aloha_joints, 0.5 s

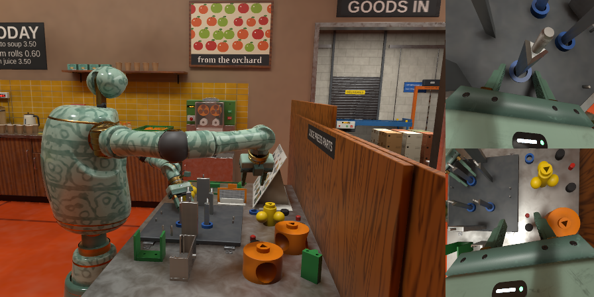R joints 103 66 -97 76 -85 92 -94, 527 -393 1104, 16 51 -85, 95 -30 0, 58. L joints 60 26 -87 110 -147 57 -3, 388 -65 906, 18 -63 -75, -96 -26 0, 57. Torso joints 374. Base. Camera -41 -1369 1418, 41 90 -17, 91 -41 2
[1.040, 0.447, -1.512, 1.912, -2.571, 0.987, -0.061, 0.52, 1.803, 1.158, -1.688, 1.321, -1.491, 1.613, -1.635, 0.52, 0.374, 0.000, 0.000, 0.000]

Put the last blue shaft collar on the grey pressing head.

[1.212, 0.469, -1.431, 2.062, -2.468, 1.174, -0.044, 0.52, 1.678, 1.066, -1.659, 1.484, -1.577, 1.196, -0.954, 0.55, 0.374, 0.000, 0.000, 0.000]
